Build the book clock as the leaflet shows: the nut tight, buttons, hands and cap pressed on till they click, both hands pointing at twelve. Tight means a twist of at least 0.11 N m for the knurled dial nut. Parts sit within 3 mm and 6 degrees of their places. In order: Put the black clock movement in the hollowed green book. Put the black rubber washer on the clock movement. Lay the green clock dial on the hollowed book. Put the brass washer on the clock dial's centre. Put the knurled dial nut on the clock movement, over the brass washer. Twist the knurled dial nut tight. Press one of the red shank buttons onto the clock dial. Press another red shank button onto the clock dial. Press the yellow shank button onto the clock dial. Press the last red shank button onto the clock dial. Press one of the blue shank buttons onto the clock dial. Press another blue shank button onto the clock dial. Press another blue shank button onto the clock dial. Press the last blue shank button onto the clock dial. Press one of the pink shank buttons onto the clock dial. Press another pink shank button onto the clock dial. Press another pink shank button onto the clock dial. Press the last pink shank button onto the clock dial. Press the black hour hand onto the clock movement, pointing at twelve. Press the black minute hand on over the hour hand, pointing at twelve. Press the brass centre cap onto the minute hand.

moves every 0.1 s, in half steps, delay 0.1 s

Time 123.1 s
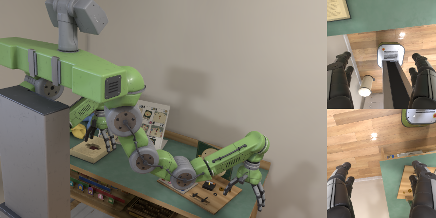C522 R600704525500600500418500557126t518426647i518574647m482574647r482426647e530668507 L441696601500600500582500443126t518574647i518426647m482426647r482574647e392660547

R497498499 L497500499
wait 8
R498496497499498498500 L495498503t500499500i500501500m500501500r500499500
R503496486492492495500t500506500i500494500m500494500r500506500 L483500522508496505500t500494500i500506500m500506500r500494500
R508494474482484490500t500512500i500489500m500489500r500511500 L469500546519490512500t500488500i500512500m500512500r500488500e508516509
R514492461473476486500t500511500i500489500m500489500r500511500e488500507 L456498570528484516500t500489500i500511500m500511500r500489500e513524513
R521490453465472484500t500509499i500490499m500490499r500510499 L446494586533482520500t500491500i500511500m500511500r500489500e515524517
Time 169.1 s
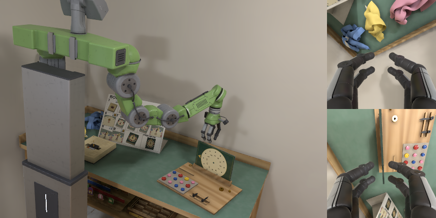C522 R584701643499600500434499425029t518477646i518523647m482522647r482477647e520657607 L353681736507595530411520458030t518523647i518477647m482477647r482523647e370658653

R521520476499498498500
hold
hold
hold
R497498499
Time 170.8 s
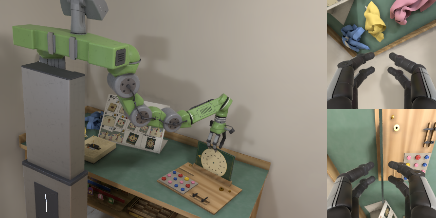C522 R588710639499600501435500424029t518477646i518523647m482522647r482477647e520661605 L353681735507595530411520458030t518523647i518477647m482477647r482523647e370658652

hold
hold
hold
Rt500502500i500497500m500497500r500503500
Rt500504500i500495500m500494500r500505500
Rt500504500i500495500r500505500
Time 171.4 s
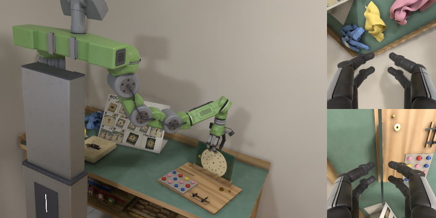C522 R588711639500600501435500424027t518479646i518521647m482521647r482479647e520662605 L353681735507595530411520458030t518523647i518477647m482477647r482523647e370658652

Rt500504500i500494500m500494500r500505500
Rt500504500i500494500m500494500r500505500
Rt500504500i500494500m500494500r500505500
Rt500504501i500494500m500494500r500506500
Rt500504501i500494500m500494500r500506500
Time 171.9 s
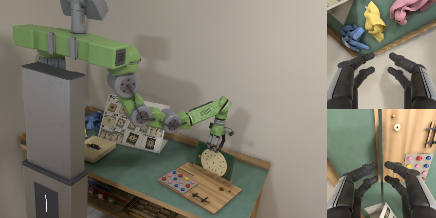C522 R588711639500600501435500424011t518485646i518513647m482512647r482486647e520662605 L353681735507595530411520458030t518523647i518477647m482477647r482523647e370658652

Rt500505500i500494500m500494500r500506500
Rt500506500i500494500m500494500r500506500
Rt500506499i500499499m500499499r500501499
Rt500507497i500490495m500489495r500511495
Rt500517490i500473484m500472484r500527485
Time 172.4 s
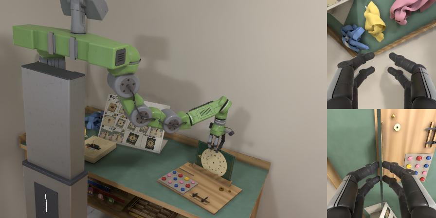C522 R588711639500600501435500424002t518490648i518508648m482508648r482490648e520662605 L353681735507595530411520458030t518523647i518477647m482477647r482523647e370658652

Rt500526483i500461472m500460471r500539473
Rt500529481i500459468m500458467r500541469
Ri500459469
Rt500528482m500459468r500540470
hold
R497494499
hold
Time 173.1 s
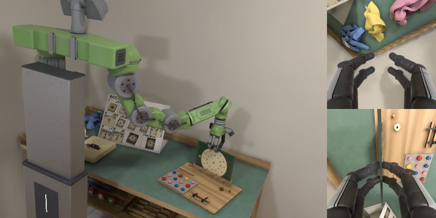C522 R588711639500600501435500424000t518492646i518506646m482506646r482492646e520662605 L353681735507595530411520458030t518523647i518477647m482477647r482523647e370658652

hold
hold
R499486498
R499474498
R499466498
R496462498
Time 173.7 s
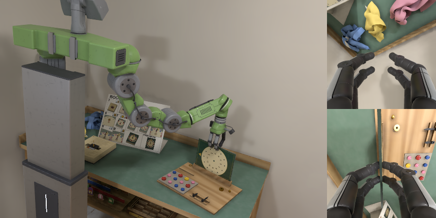C522 R588707639500600501435500424000t518492646i518506646m482506646r482492646e521660605 L353681735507595530411520458030t518523647i518477647m482477647r482523647e370658652

R497452499
R498440501
R494426506500502500500
R490416511500504500500
R483410522503506501500
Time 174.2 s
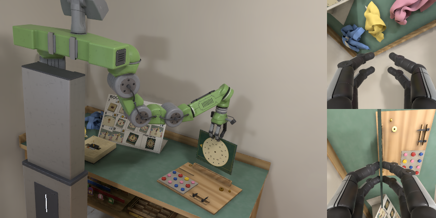C522 R587691641500600501434501425000t518492646i518506646m482506646r482492646e521651606 L353681735507595530411520458030t518523647i518477647m482477647r482523647e370658652

R476408533505508501500
R467412545505510501500
R459420552507512503500
R453430558509514504500
R448436561509516504500
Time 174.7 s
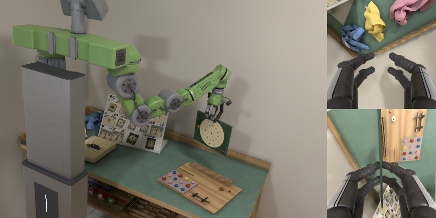C522 R580671651500600506428504431000t518492646i518506646m482506646r482492646e519638610 L353681735507595530411520458030t518523647i518477647m482477647r482523647e370658652

R442442563509516504500
R436448561510516506500
R434454560510518508500
R431458560510518508500
R425462558510518508500e471484517
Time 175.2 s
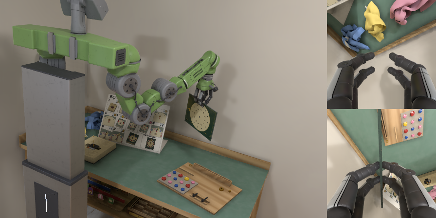C522 R562657670497599516417506445000t518492646i518506646m482506646r482492646e510625615 L353681735507595530411520458030t518523647i518477647m482477647r482523647e370658652

R423468555509518511500e472494516
R420472552509518511500e472498516
R417474549509518511500e470500513
R413478545508518514500e468502509
R411482541507518516500e467506508
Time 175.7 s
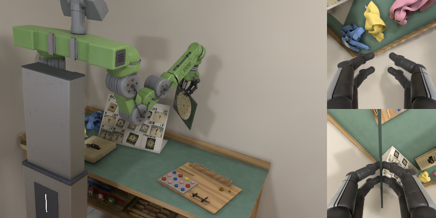C522 R540650685491597524408501461000t518492646i518506646m482506646r482492646e501625618 L353681735507595530411520458030t518523647i518477647m482477647r482523647e370658652

R410486537507518516500e469510507 Le499500503
R414490532505516516500e472514507 Le501498502
R445492517503510510500
R479496503
hold
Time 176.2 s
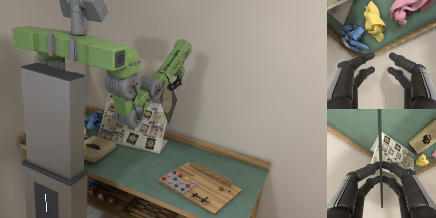C522 R523647692485594529404494471000t518492646i518506646m482506646r482492646e495627619 L352681735508595530411520458030t518523647i518477647m482477647r482523647e370658652

hold
R504498495501500502500
R502498496
R479498503500504504500
R439496515502510511500
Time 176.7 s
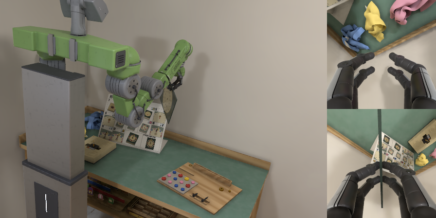C522 R523648692484594530404493472000t518492646i518506646m482506646r482492646e495627619 L353681735507595530411520458030t518523647i518477647m482477647r482523647e370658652

R409498519503516517500
R399500518502518520500
R399504514502518520500
R400508508501518521500
R402512503499516522500
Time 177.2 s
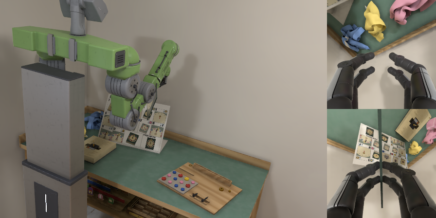C522 R499648698475591534403479486000t518492646i518506646m482506646r482492646e487633618 L352681735507595530411520458030t518523647i518477647m482477647r482523647e370658652

R402516500497516523500
R402520495495516524500
R403524490495516524500
R406528486495514524500
R407534481494514525500
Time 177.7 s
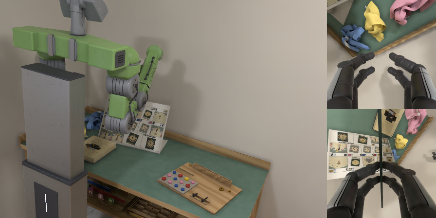C522 R470654697463585536409459503000t518492646i518506646m482506646r482492646e477646614 L353681735507595530411520458030t518523647i518477647m482477647r482523647e370658652

R411538479491514524500
R415544474491512524500
R418550472490512522500
R423556469490512522500
R431562469489510521500
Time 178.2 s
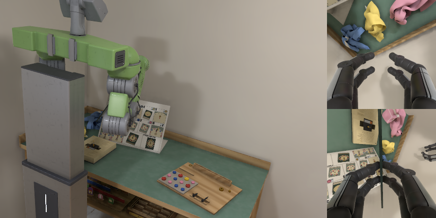C522 R449665692452580535419444517000t518492646i518507646m482506646r482492646e471654606 L353681735507595530411520458030t518523647i518477647m482477647r482523647e370658653

R437568468491508520500
R442576469491508517500
R449582470490508515500
R459584473491506512500
R468588477493504511500
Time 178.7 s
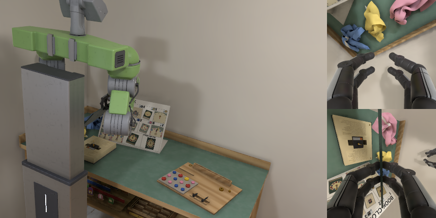C522 R432688684442575532431434530000t518493646i518507646m482506646r482492646e467668592 L352681735508595530411520458030t518523647i518477647m482477647r482523647e370658653

R478586483496502509500
R487578487499502505500
R492564491499502503500
R496550493
R500532496
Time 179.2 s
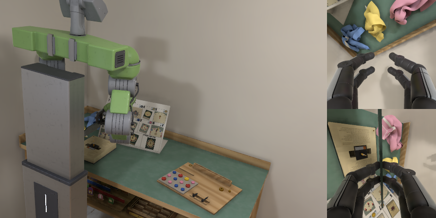C522 R428707681440574531434432533000t518493646i518507646m482506646r482492646e467674586 L353681735507595530411520458030t518523647i518477647m482477647r482523647e370658653

hold
hold
hold
R501498497499500503500
R499500498
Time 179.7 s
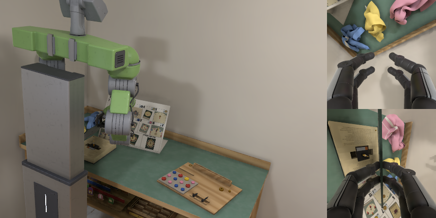C522 R428709681440574531434432533000t518493646i518507646m482506646r482492646e467675586 L353681735508595530411520458030t518523647i518477647m482477647r482523647e370658653

R496506500
R492514502m500458467r500539471
R488518503
R489518502
R502520496
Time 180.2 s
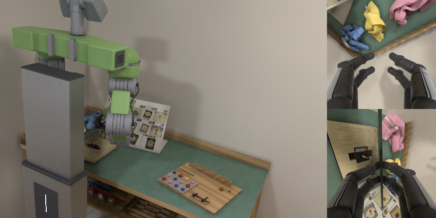C522 R425713683439573530435432533000t518493646i518507646m482506646r482492646e466676587 L352681735507595530411520458030t518523647i518477647m482477647r482523647e370658653

R515520491
R521520488
R522520487
R522522487
R521524488
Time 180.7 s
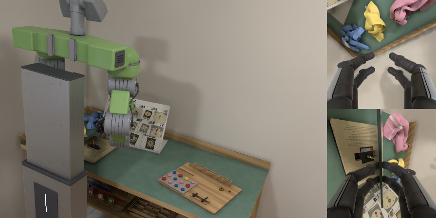C522 R430719680439573531435431532000t518492646i518506646m482506646r482492646e467678584 L353681735508595530411520458030t518523647i518477647m482477647r482523647e370658653

R518524487
R519524489i500460470m500459468
R519524489499500498500
R517524490t500529481i500461471r500540471
R511514491
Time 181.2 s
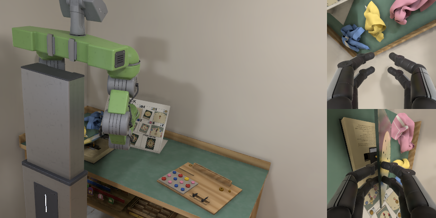C522 R434725678438573531435431532000t518491647i518505645m482506646r482491647e467679582 L352681735508595530411520458030t518523647i518477647m482477647r482523647e370658653

R504504495i500462473m500460470r500541470
hold
hold
R502504496500502500500
R502508496501502502500
R504510495502502503500
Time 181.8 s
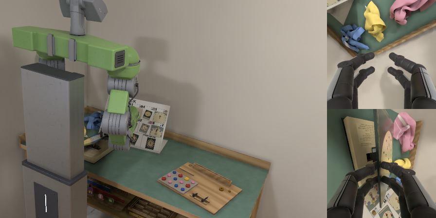C522 R435727678438572532436430532000t518491647i518505645m482506646r482491647e467679581 L352681735508595530411520458030t518523647i518477647m482477647r482523647e370658653

R506512494504502507500t500530480r500542469
R508516493505502509500
R506518494505500509500
R505520497504500511500
R504524495505500513500
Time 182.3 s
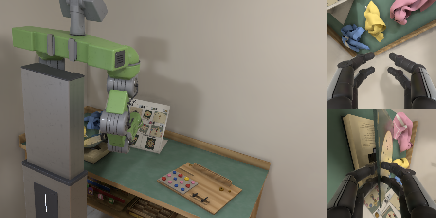C522 R436730677432565535442424529000t518491647i518505645m482505646r482491647e467681579 L353681735507595530411520458030t518523647i518477647m482477647r482523647e370658653

R506526494505500513500
R506526494506500515500
R504526495506500515500
R502526496507500512500
R502522496506500510500i500463474m500461471r500542468
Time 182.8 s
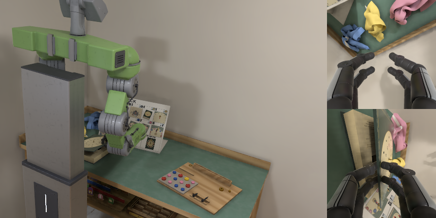C522 R437737677423551539455414523000t518491647i518505645m482505646r482491647e467685580 L353681735507595530411520458030t518523647i518477647m482477647r482523647e370658653

R502518496503500510500
R502516496503500510500
R502514496504500507500
R502510496502500503500
hold
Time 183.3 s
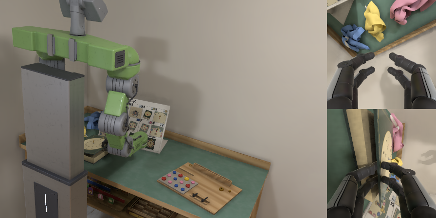C522 R437741676419542541462409519000t518491647i518505645m482505646r482491647e467687582 L353681735507595530411520458030t518523647i518477647m482477647r482523647e370658653

hold
hold
R501498497500500500500t500517491i500480489m500478488r500524486
R501500497t500499500i500499500m500499500r500501500
Ri500501500m500501500r500499500
Rt500499500i500502500m500502500
